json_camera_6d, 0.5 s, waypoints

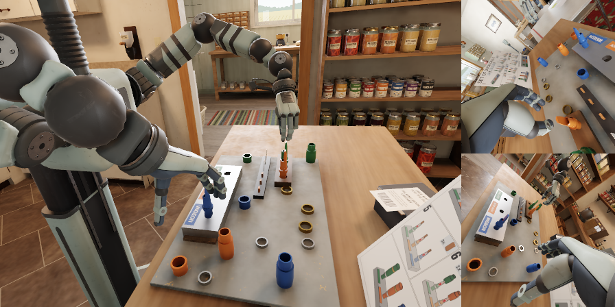R -66 78 397, 6 89 46, 74 -35 58, 81, tips 13 -10 103, 18 89 104, 3 90 105, -11 90 102. L 150 -54 721, 8 89 45, -7 -44 89, 26, tips 12 -20 104, 20 -59 105, 6 -59 105, -8 -34 55. Base. Camera 460, -8 -89 -45
{"right": {"position": [-0.066, 0.078, 0.397], "rotation": [-0.670, -0.300, 0.679, 0.739, -0.349, 0.576], "gripper": 0.081, "thumb": [0.013, -0.010, 0.103], "index": [0.018, 0.089, 0.104], "middle": [0.003, 0.090, 0.105], "ring": [-0.011, 0.090, 0.102]}, "left": {"position": [0.150, -0.054, 0.721], "rotation": [-0.994, 0.102, -0.032, -0.074, -0.441, 0.895], "gripper": 0.026, "thumb": [0.012, -0.020, 0.104], "index": [0.020, -0.059, 0.105], "middle": [0.006, -0.059, 0.105], "ring": [-0.008, -0.034, 0.055]}, "base": [0.000, 0.000, 0.000]}

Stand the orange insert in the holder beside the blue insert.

{"right": {"position": [-0.067, 0.078, 0.397], "rotation": [-0.670, -0.299, 0.679, 0.739, -0.350, 0.576], "gripper": 0.081, "thumb": [0.013, -0.010, 0.103], "index": [0.018, 0.089, 0.104], "middle": [0.003, 0.090, 0.105], "ring": [-0.011, 0.090, 0.102]}, "left": {"position": [0.158, 0.025, 0.763], "rotation": [-0.995, 0.099, -0.028, -0.070, -0.449, 0.891], "gripper": 0.026, "thumb": [0.012, -0.020, 0.104], "index": [0.020, -0.059, 0.105], "middle": [0.006, -0.059, 0.105], "ring": [-0.008, -0.034, 0.055]}, "base": [0.000, 0.000, 0.000]}
